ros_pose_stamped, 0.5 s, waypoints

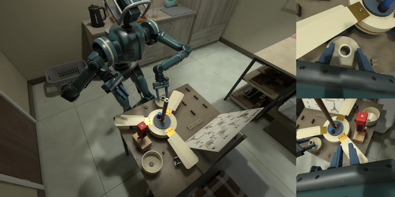R 382 -330 1061, 64 22 -74, 32 -95 0, 16. L 433 -38 847, 59 -32 -74, -49 -87 -1, 56. Base. Camera 776 -602 1607, -42 48 -77, 73 69 4
right_pose: {position: {x: 0.3824, y: -0.3298, z: 1.0612}, orientation: {x: -0.920, y: -0.152, z: -0.356, w: 0.059}}
right_gripper: {position: 0.0163}
left_pose: {position: {x: 0.4328, y: -0.0385, z: 0.8470}, orientation: {x: 0.902, y: -0.238, z: 0.349, w: 0.086}}
left_gripper: {position: 0.0555}
base: {forward: 0.0000, left: 0.0000, turn_left: 0.000}

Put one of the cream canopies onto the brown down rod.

right_pose: {position: {x: 0.3824, y: -0.3298, z: 1.0613}, orientation: {x: -0.920, y: -0.152, z: -0.356, w: 0.059}}
left_gripper: {position: 0.0004}
base: {forward: 0.0000, left: -0.0001, turn_left: 0.000}
